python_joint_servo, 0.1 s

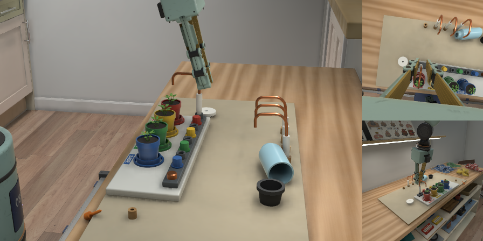R joints -3 13 129 -14 25 35, 623 -1 1013, 24 -9 -97, -34 -94 0, 26. Torso joints 31. Base. Camera 347 -1257 1412, 16 91 -37, 98 -17 -1
arm.servo_j([-0.055, 0.223, 2.258, -0.243, 0.430, 0.617])
arm.gripper.move(0.026)
torso.move(0.031)
base.move(0.000, 0.000, 0.000)

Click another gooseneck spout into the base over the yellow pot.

arm.servo_j([-0.003, 0.260, 2.166, -0.177, 0.491, 0.493])
